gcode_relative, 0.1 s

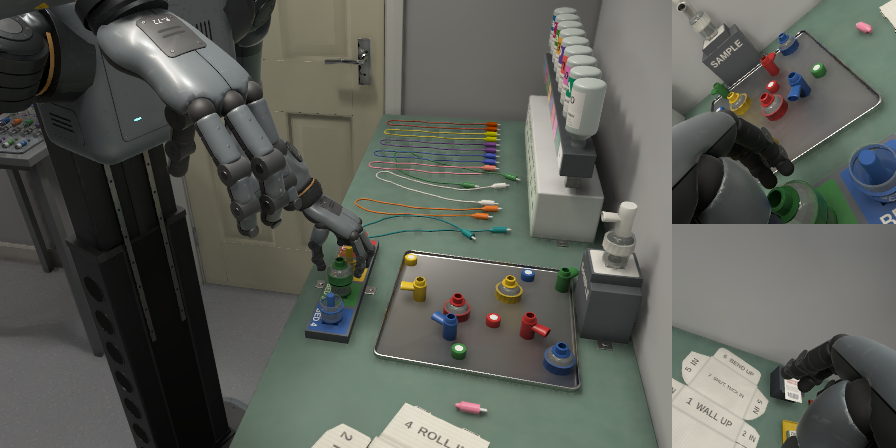R 516 -254 507, 0 0 -100, 100 0 0, 96, tips 17 -13 122, 29 106 123, 6 107 125, -18 107 121. L 301 159 83, 0 0 -100, -90 -44 0, 53, tips 17 -12 124, 27 -81 125, 6 -81 125, -13 -41 66. Base. Camera 851 -530 729, -53 66 -53, 79 61 -4

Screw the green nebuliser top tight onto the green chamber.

T2 G91 G1 X0.1 Y0.2 Z-3.9 A0.2 B-0.2 C4.9 S52.7
